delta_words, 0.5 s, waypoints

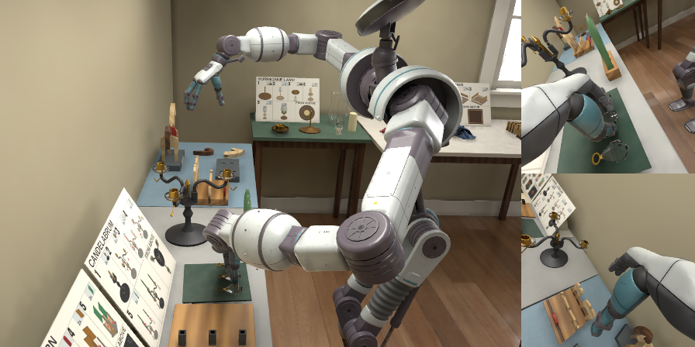R -198 482 1918, 1 100 0, -81 0 -59, 119, tips 21 -14 152, 30 130 154, 6 130 154. L -47 842 1262, 12 99 2, 17 0 -99, 25, tips 22 -34 153, 34 -80 155, 9 -80 154. Base. Camera 1653, 2 37 93, 100 -4 0

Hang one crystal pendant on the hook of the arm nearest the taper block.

R right 0t500500500i500500500m500500500 L up 23 close 15t501491498i499504499m500505498 B500500500
